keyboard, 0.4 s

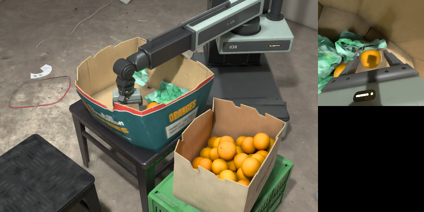R -163 1114 1192, 0 100 0, -100 0 -9, 87. Camera 1563, -2 66 75, 100 3 0

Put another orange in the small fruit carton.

> x29
